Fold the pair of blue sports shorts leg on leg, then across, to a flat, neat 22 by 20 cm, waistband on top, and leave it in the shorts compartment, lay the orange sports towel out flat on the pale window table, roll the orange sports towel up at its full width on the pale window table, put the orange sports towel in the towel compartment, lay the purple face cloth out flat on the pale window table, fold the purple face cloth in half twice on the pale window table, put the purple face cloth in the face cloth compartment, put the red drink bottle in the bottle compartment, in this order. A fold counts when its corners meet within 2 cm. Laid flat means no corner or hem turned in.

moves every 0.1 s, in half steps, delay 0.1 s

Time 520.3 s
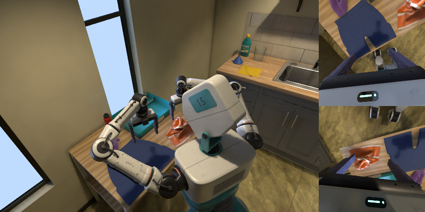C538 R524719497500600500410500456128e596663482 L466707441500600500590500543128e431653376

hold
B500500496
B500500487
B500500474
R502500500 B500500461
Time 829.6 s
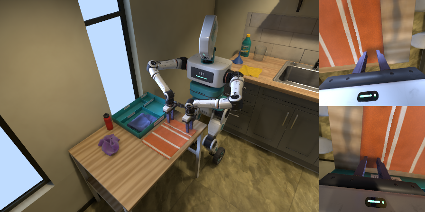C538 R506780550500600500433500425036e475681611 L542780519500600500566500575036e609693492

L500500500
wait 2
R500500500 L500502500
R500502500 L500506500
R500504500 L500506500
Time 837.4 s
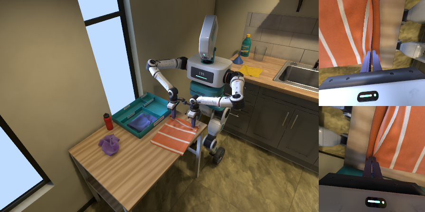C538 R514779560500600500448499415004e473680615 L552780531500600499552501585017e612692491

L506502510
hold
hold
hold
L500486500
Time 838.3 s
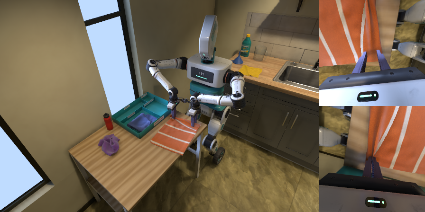C538 R514779560500600500448500415004e473680615 L553775533500600499552501586038e612690491

hold
hold
hold
L500514498500504500500
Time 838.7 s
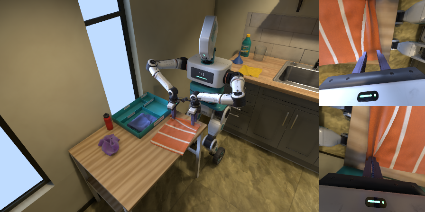C538 R514779560500600500448499415004e473680615 L553773533500600499552501586038e612687492

L499526498500506500500
L499530498500504500500
L499528496502504500500
L500518498
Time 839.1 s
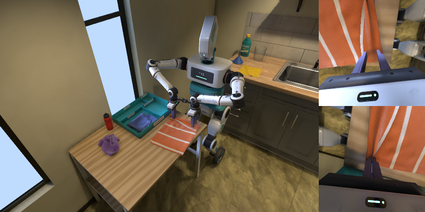C538 R514779560500600500448500415004e473680615 L552778533500600500555500584038e612690491

hold
L500500500
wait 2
L500502500
hold
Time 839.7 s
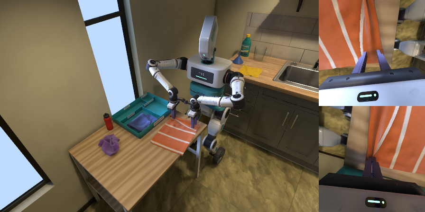C538 R514779560500600500448499415004e473680615 L553780532500600500555500583038e612691491

L500504500
L500504500
L500504500
L500504500
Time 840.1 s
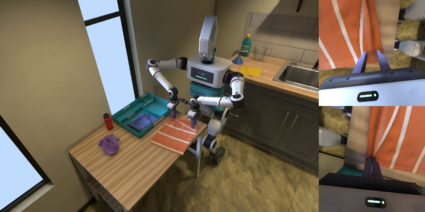C538 R514779560500600500448499415004e473680615 L553781532500600500555500583038e612692491

L500506500
L500504500500500500495
hold
hold
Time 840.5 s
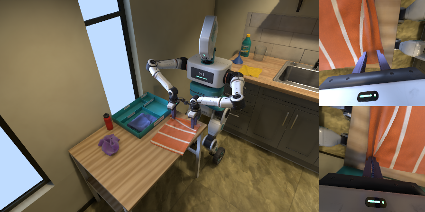C538 R514779560500600500448499415004e473680615 L553781532500600500555500583038e612692491

hold
L500504500
hold
L500502500500500500495
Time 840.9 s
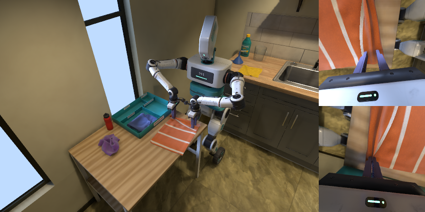C538 R514779560500600500448499415004e473680615 L552781532500600500555500583033e612692491

L501502502
L503502505500500500495
L505502505
L505504505500500498495
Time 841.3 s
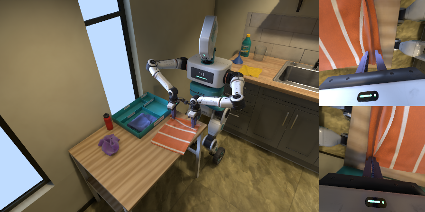C538 R514779560500600500448499415004e473680615 L553781533499600500555500583024e612692491

L503504505
L503502505500500500494
L505504505
L505504505500500500493
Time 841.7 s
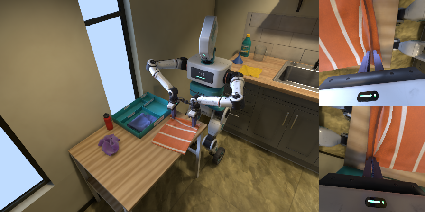C538 R514779560500600500448499415004e473680615 L553781534500600500555500583014e612692491

L506504508500500498493
L504504507
L504504507
L507504506
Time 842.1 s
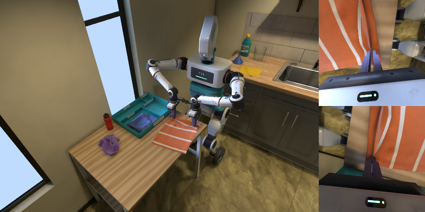C538 R514779560500600500448499415004e473680615 L554781535500600499555501583009e611692491

hold
L503504503
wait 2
L505502505502500499511
L508500510502500499525
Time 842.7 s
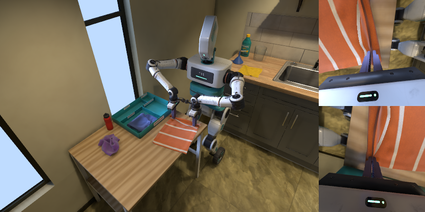C538 R514779560500600500448499415004e473680615 L554781535500600500555500583009e611692491

L509500512500500500500
L507500512
L504500507
hold
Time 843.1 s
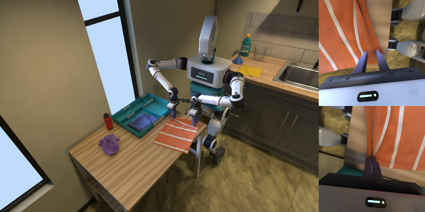C538 R514779560500600500448499415004e473680615 L556781538500600500555500583034e611692491

hold
L498470500
L495444495
L488450483495498503500
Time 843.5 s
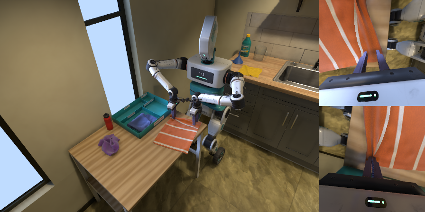C538 R514779560500600500448500415004e473680615 L556776538500600500555500583034e612691491

L479472468493496504500e501474502
L468484452491496504500
L459488439491496504500
L451490429491496504500
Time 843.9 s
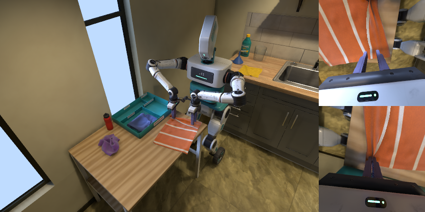C538 R514779560500600500448499415004e473680615 L550770529497600494553506585034e613685492

L446492424490496506500
L446494424490496506500
L446496424490496506500e485498505
L449500429490496506500e485498505
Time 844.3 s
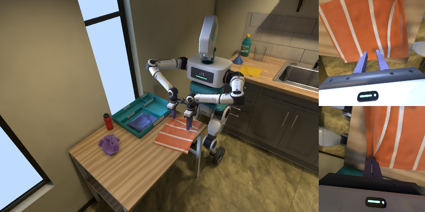C538 R514779560500600500448499415004e473680615 L539768513494599488550514586034e611686492

L452502433490496508500e485502505
L451506435490496506500e478508507
L449510435488498506500e471510510
L449514435488498506500e473512510
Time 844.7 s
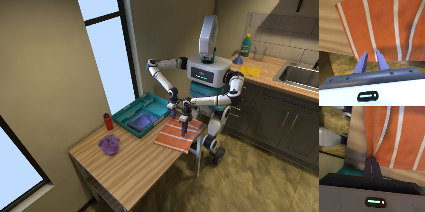C538 R514779560499600500448499415004e473680615 L529769499491598482547520586034e606686494

L451518437490496508500e469516511
L454522442490496508500
L459526447488498506500
L466536453491498504500
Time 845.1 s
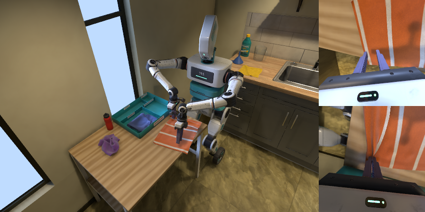C538 R514779560500600500448499415004e473680615 L517773484487595473544530585034e599690496

L474542463495498505500
L486530480
L497510493498500501500
L500502500
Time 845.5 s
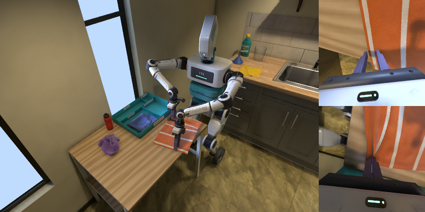C538 R514779560500600500448500415004e473680615 L513780478485594470542533584034e595696499

hold
hold
L500502500
L496504499500502500500
L490506498500506500500
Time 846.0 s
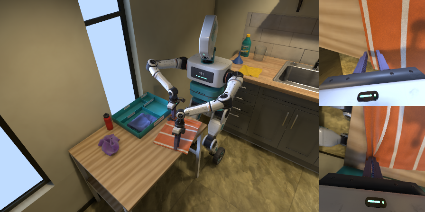C538 R514779560500600500448499415004e473680615 L513780478485594470542534584034e595696498

L480506499500508500500
L471506501500508500500
L467506503500510500500
L465506502500510502500
